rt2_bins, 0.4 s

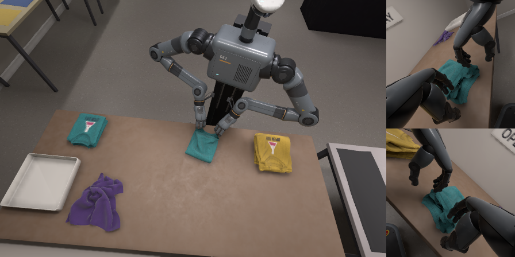R 257 -85 79, -3 0 -100, 87 49 -3, 44, tips 17 16 123, 26 77 125, 6 77 125, -15 78 121. L 252 50 86, -3 -2 -100, -91 41 2, 44, tips 16 -16 124, 26 -77 125, 6 -77 125, -15 -77 121. Base. Camera 877 40 1085, -48 -13 -87, -39 92 7

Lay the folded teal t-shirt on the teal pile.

0 141 131 126 127 117 121 107 128 124 128 128 132 128 128 132 128 128 132 128 143 123 126 129 118 120 106 128 132 128 128 124 128 128 124 128 127 124 128 128 128 128
